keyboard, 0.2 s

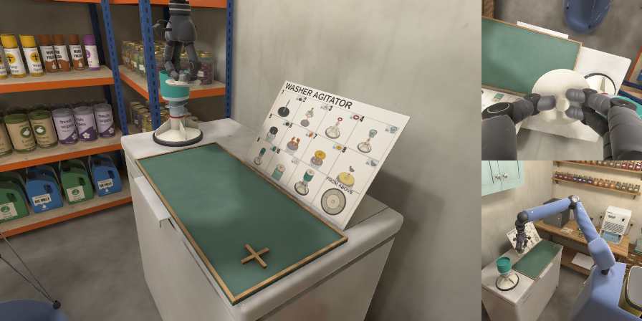R -169 185 887, 0 100 0, -69 0 72, 14, tips 0 -21 158, 15 15 160, -15 17 160. Base. Camera 453, 2 46 89, 100 -4 0

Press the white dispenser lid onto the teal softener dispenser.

> a16 r18 w41 x14
